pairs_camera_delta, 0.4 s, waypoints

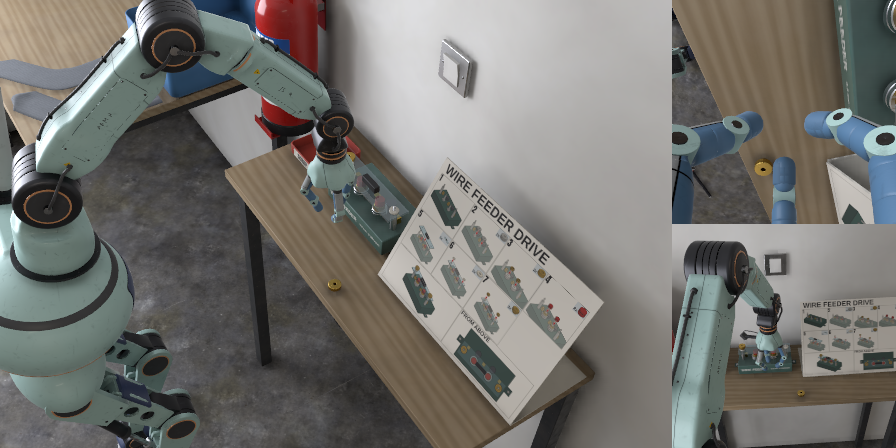R -10 -34 1731, 0 68 74, 98 16 -14, 35, tips 0 -26 147, 22 13 146, -22 13 146. Base. Camera 1361, 1 -68 -73

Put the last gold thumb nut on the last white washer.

position x=+0 y=+62 z=-28 rotation rx=-0.4 ry=-33.6 rz=-36.4 grip=+1 thumb thumb_x=+0 thumb_y=-1 thumb_z=+0 index index_x=+0 index_y=+0 index_z=+0 middle middle_x=+0 middle_y=+1 middle_z=+0
